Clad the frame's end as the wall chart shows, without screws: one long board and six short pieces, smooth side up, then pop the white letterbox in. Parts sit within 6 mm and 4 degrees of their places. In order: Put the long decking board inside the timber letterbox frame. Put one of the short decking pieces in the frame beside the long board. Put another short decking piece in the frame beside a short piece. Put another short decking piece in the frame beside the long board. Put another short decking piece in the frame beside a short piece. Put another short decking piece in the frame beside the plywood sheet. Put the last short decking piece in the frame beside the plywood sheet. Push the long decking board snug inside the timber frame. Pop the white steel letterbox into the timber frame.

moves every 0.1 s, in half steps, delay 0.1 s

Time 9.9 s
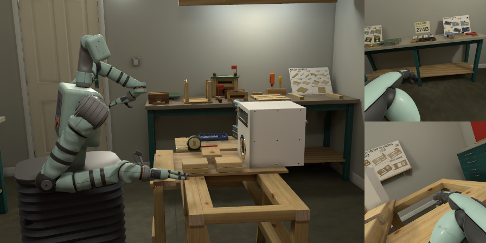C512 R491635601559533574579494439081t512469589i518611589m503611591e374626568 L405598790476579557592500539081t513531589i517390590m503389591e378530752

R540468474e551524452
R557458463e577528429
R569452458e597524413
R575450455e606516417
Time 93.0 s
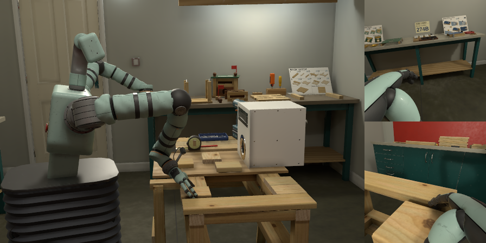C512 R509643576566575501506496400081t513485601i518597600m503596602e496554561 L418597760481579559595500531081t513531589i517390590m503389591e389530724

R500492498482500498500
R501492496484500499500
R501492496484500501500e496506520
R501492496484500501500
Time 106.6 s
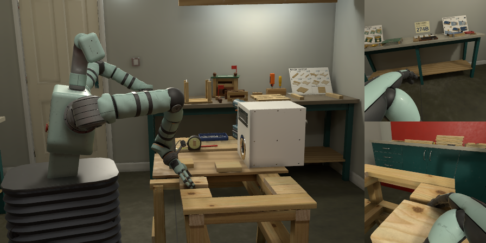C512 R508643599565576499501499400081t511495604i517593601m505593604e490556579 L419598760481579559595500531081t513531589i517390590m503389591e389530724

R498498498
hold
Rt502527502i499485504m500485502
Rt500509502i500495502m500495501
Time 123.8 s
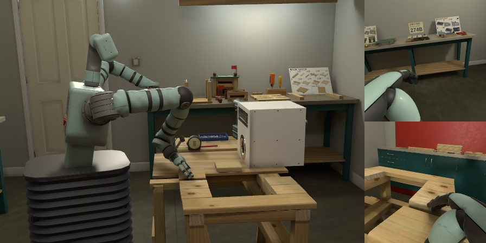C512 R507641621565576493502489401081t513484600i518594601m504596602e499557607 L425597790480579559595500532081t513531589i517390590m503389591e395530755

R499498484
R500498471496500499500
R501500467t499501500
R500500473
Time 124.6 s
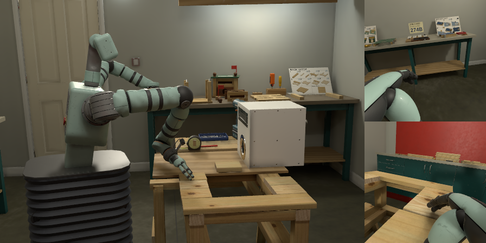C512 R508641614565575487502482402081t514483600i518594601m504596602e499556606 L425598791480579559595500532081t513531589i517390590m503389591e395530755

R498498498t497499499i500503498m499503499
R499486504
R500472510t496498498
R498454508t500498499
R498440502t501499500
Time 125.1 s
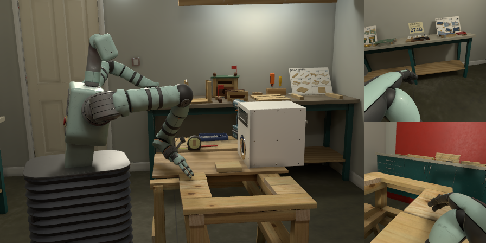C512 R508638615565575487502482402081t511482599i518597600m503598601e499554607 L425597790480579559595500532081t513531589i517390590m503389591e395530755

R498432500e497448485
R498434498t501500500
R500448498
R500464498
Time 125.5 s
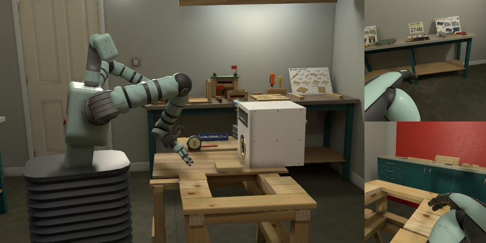C512 R507624616565575487502482402081t512481599i518597599m503598601e498542604 L425597790480579559595500532081t513531589i517390590m503389591e395530755

R498482498
hold
hold
hold
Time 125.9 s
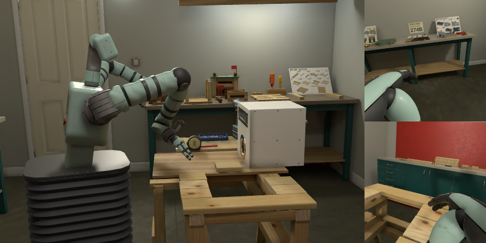C512 R508620616565575487502481402081t513481599i518597599m503598601e497538603 L425598790480579559595500532081t513531589i517390590m503389591e395530755

L497494497
L494490499500504500500
L492486500500506500500e497490495
R498496498 L490482500502508500500e493484492
L485478501502512502500e487484493
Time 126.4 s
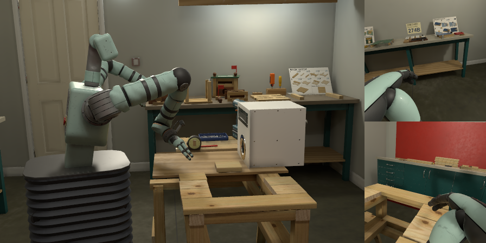C512 R508620616565575487502481402081t513481599i518597599m503598601e497538603 L424596791482579559596500528081t513531589i517390590m503389591e394529754

L479478502499514504500e481482494
L476480499497516503500e477482493
L474482496495516503500e471482492
L473486494493518503500e467486491
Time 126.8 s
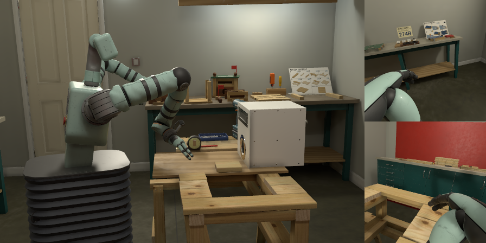C512 R508620616565575487502481402081t513481599i518597599m503598601e497538603 L420593791488579560599502517081t513531589i517390590m503389591e389525753

L472492490493518503500e465490492
L472500486491520502500e462496496
L475506482490520500500e464502498
R498498498 L480510477488520499500e465508501
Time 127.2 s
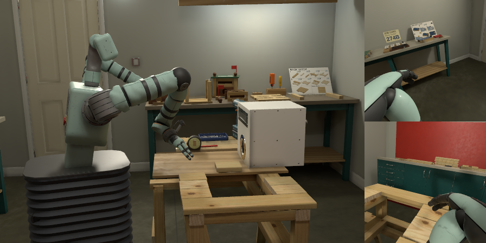C512 R508620616565575487502481402081t513481599i518597599m503598601e497538603 L415593789496583556600504501081t513531589i517390590m503389591e380523751

L485514474485520501500e469512503
L490518471485518501500e472516504
L494518472486516499500e476516505
L497514475488516497500e481516504
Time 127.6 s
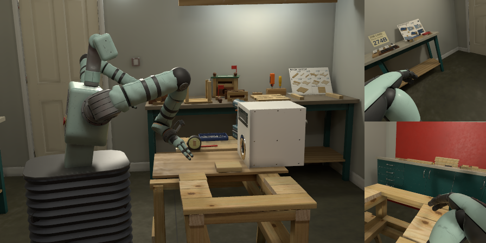C512 R508620616565575487502481402081t513481599i518597599m503598601e497538603 L413597784504588547599502486081t513531589i517390590m503389591e372524751

L499510477490514498500e487514505
L500508482492510500500e493512505
L499504487e497508503
L499500494498502500500e500506502
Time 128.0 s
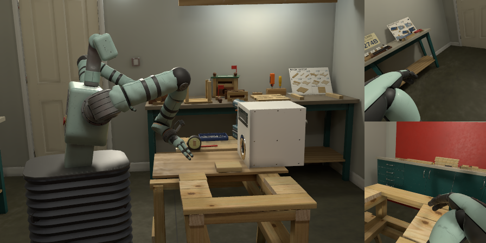C512 R508620616565575487502481402081t513481599i518597599m503598601e497538603 L414600779509591540597500477081t513531589i517390590m503389591e369527751

hold
hold
hold
B497501500
B487503500
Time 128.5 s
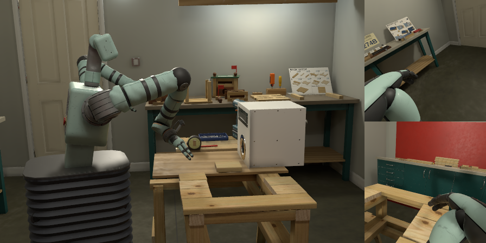C512 R508620616565575487502481402081t513481599i518597599m503598601e497538603 L414600779509592539597500476081t513531589i517390590m503389591e368527751

B476506500
B471508500
B477506500
B489503499
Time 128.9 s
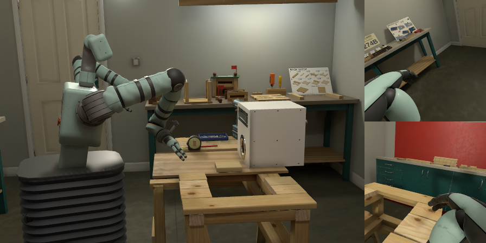C512 R499620615565575487502482402081t513481599i518597599m503598601e488538603 L405600779509591539597500476081t513531589i517390590m503389591e359526750

B498501495
B502500488
B503500480
R495494497500500498500 B503501472
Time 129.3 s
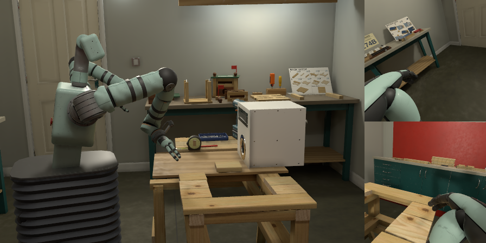C512 R496620613564575486500481402081t513481599i518597599m503598601e485539600 L405600778510592539597500475081t513531589i517390590m503389591e359527751

B503502465
B504502458
B505501451
B506501444
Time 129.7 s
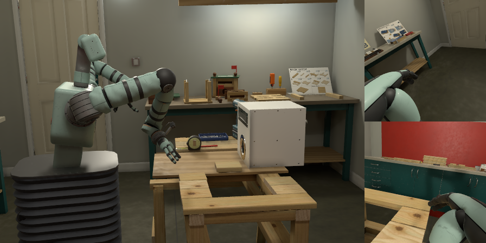C512 R494619602564574479489481402081t513481599i518597599m503598601e483538591 L421600776515591538594500465081t513531589i517390590m503389591e373527753

B506502439
B506502434
B507502430
B507503426
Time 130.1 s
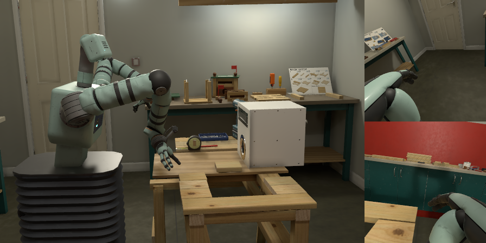C512 R491620582558575468472481406081t513481599i518597599m503598601e477538573 L451600767521592534585500448081t513531589i517390590m503389591e399527754

B507503423
B508502421
B509502419
B508503418
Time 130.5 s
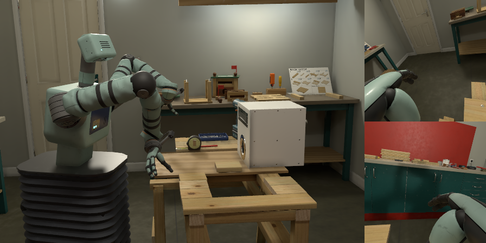C512 R480620559549575455451481415081t513481599i518597599m503598601e465538554 L484600748528592528571500430081t513531589i517390590m503389591e431527747

R498498498 B508503418
B508502419
B508502421
B507502423
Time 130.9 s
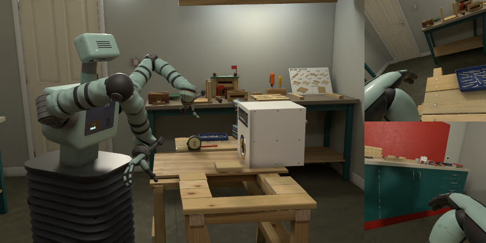C512 R464620538536575444431481430081t513481599i518597599m503598601e447538537 L515600720535592521551500414081t513531589i517390590m503389591e463527732

B507502425
B507502430
B507502434
B506502439
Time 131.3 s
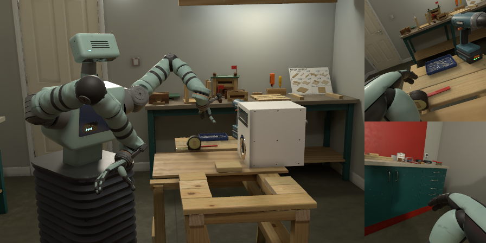C512 R444620522523575437417481448081t513481599i518597599m503598601e428538525 L535600688538592512530500405081t513531589i517390590m503389591e488527712

B505502444
B505502450
B504502457
B503501464
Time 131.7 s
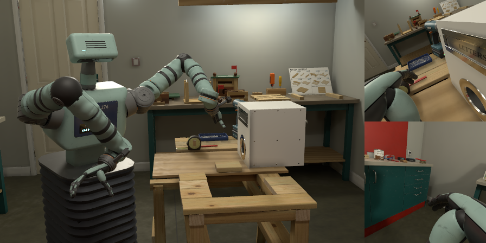C512 R427620514511575434409481463081t513481599i518597599m503598601e412538520 L546600661540592505513500401081t513531589i517390590m503389591e503527693

B503501471
B502501479
B501500487
B501500494
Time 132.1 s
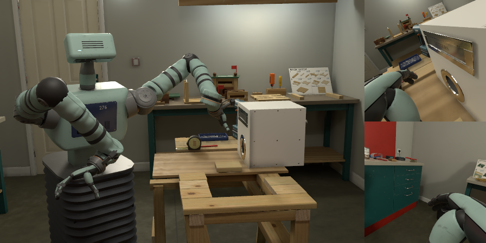C512 R418620511505575434406481472081t513481599i518597599m503598601e403538518 L549600646540592502504500400081t513531589i517390590m503389591e510527682

hold
hold
L498476502t500498502i500503502m500502502
L494462499t500493506i500508506m500508506
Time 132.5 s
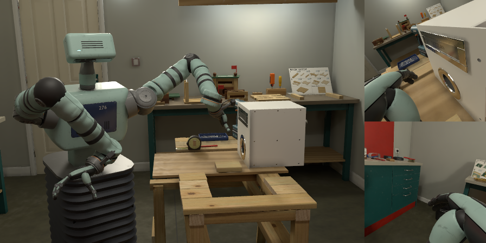C512 R417620511504575434406481473081t513481599i518597599m503598601e402538518 L550600644540592501503500400081t513531589i517390590m503389591e511527681

L490500498t500489509i500512509m500512509
L491552496t500492507i500504504m500504503
L495586497t500495502i500503501m500501499
L498598500t500506495i500502501m500502501
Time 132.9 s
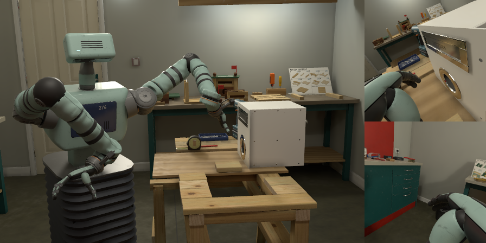C512 R416620511505575434406482473081t513481599i518597599m503598601e402538518 L549602644540591501503500400081t513522597i517399597m503399598e512528680

L498596502t500502498i500504503m500504503
L496586501m500503503
L494564501t500498501m500502502
L494540501t500497502
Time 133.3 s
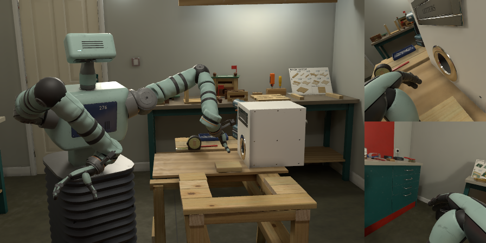C512 R417620511505575434406481473081t513481599i518597599m503598601e402538518 L549624644540592501503500400081t513524595i517401599m503401599e521541676

L498518502t500496503m500501501
Lt500491504i500507502m500504501
Lt501481506i500514504m500508502
Lt500501500i500499499m500499500
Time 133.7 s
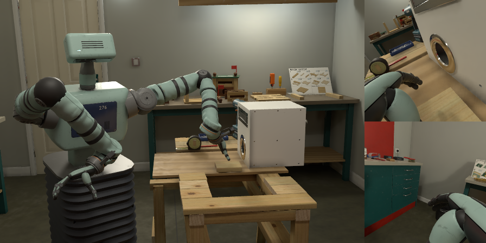C512 R417620511505575434406481473081t513481599i518597599m503598601e402538518 L549630644540592501503500400081t513519599i517404600m503402601e523545675

Lt500505498m500497499
hold
hold
L498496500
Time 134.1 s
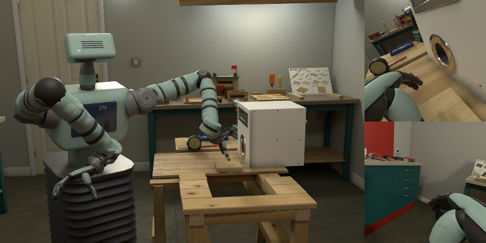C512 R417620511505575434406481473081t513481599i518597599m503598601e402538518 L549630644540592501503500400081t513518599i517403599m503402600e523545675

Lt500501500
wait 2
L496512501
L496530501
L498540500500502498500
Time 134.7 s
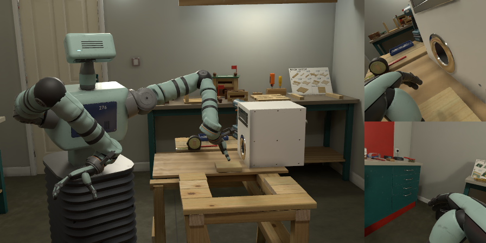C512 R417620511505575434406481473081t513481599i518597599m503598601e402538518 L549631644540591501503500400081t513519599i517403599m503402600e523547675

L498542498
L495534493
L496522489
L498510491
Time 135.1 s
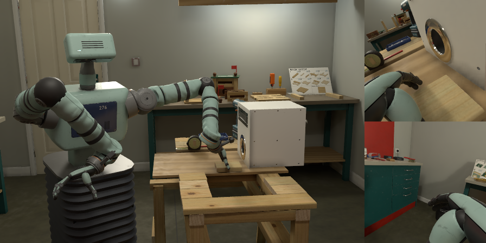C512 R417620511505575434406481473081t513481599i518597599m503598601e402538518 L549640643541591501502500400081t513519599i517403599m503402600e526555673

hold
hold
hold
Lt500495503i500498499m500504503
hold
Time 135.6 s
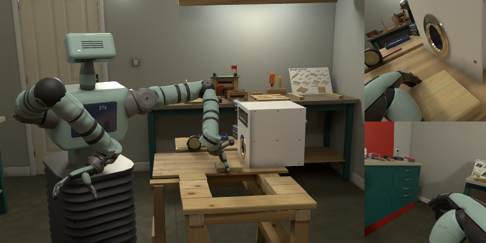C512 R417620511505575434406481473081t513481599i518597599m503598601e402538518 L549642642541591501502500400081t513519599i517402599m503402600e526557673

Lm500505503
Lt500494503m500501500
Lt500493503
Lm500500499
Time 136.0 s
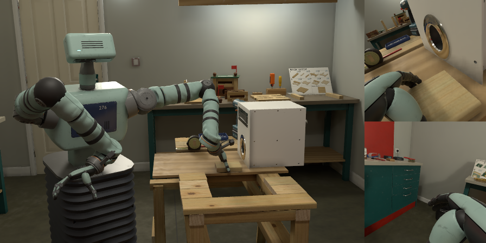C512 R417620511505575434406481473081t513481599i518597599m503598601e402538518 L548642642541591501502500400081t513512603i517401598m504405602e526557673

Lt500495502
Lt500493502i500504502m500504501
hold
Lt500494502i500505502m500505502
Lt500492502m500506502
Lt499491502i500504502
Lt499490502i500504502m500506501
Lt499489502i500505502m500507501
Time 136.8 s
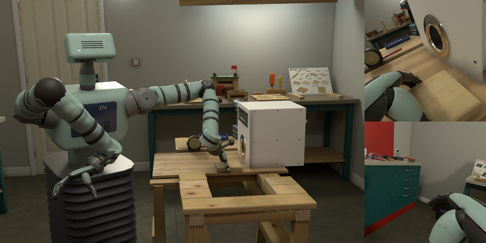C512 R417620511505575434406481473081t513481599i518597599m503598601e402538518 L549642642541591501502500400081t513504605i518405599m503405602e526557673

Lt499489502i500506502
hold
Lt499488502i500507502m500508501
Lt499486502
Lt499485502i500507503m500509502
hold
L498492502t499484502i500509503m500510502
L498480502t499483502i500510503m500511502
L503466497t500482502i500511503
L511452488t500480502m500512502
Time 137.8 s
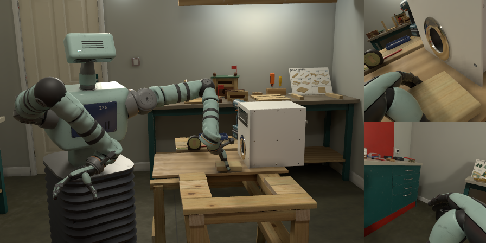C512 R417620511504575434406481473081t513481599i518597599m503598601e402538518 L549639642541591501502500400081t512504605i518405600m503405603e526556673

L512452464
L511464433502498500500t500478502i499512504m500513502
L507478410504498501500t500477502i499513504e528546437
L504488398504500499500t501475502e530536417
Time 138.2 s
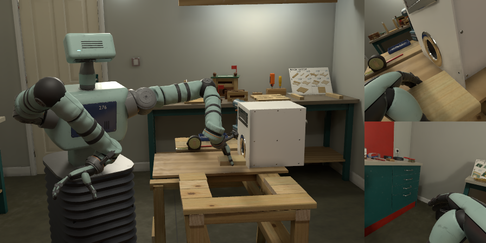C512 R417620511505575434406481473081t513481599i518597599m503598601e402538518 L552631631540592502503501400081t512504605i517405600m503405603e527555670

L502492398504500499500e526522401
L502492398504500499500t501473501i500515504m501515502e519510396
L515490405504500499500t501472501i500516504e510500396
L533492415504500499500t500471501e502496396
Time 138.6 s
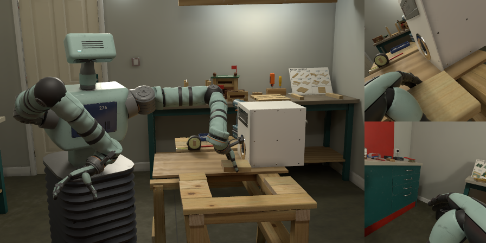C512 R417620511505575434406481473081t513481599i518597599m503598601e402538518 L553631608540591506503505400081t513503605i517405600m503405603e533561650

L554492448506500499500t500470501i499517505m500516502e497486421
L571496501506500499500t500469501i499518505m500517502e497486465
L577498543504500499500t501467500e500486502
L573498567502500498500t501466500i500519504e502496527
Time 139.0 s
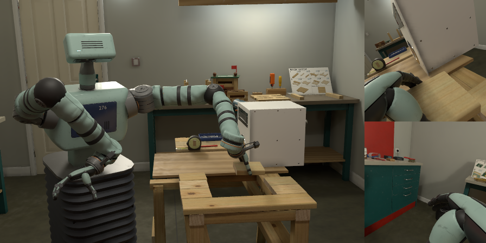C512 R417620511505575434406481473081t513481599i518597599m503598601e402538518 L567630602540591512504511401081t512504605i517405600m503405603e533558634

L569500577502500498500t501465500i500520505m501518502e502502537
L567502578502500498500
L564502571504500499500
L564508563
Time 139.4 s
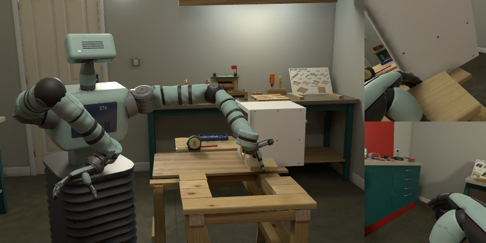C512 R417620511505575434406481473081t513481599i518597599m503598601e402538518 L583631617540591514504513401081t512503605i518405600m503405603e533557641

L554512544502500498500
L539514519
L522510503
L506504501
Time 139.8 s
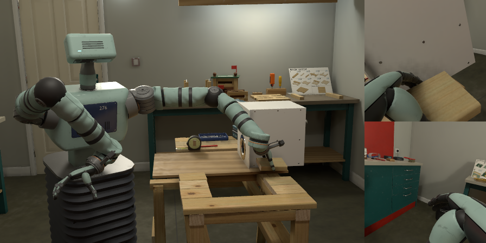C512 R417620511505575434406481473081t513481599i518597599m503598601e402538518 L594635624540590516505515401081t512503605i518405600m504405603e533561641

hold
hold
hold
hold
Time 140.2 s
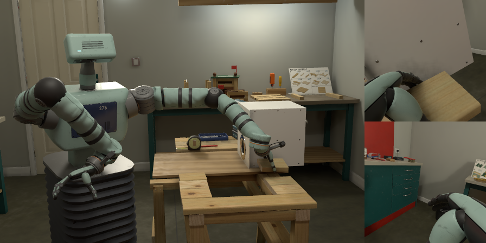C512 R417620511505575434406481473081t513481599i518597599m503598601e402538518 L594635624540590515505515401081t512503605i518405600m504405603e533563640

L498512500
L500528500502500498500
L498530500
L498524500
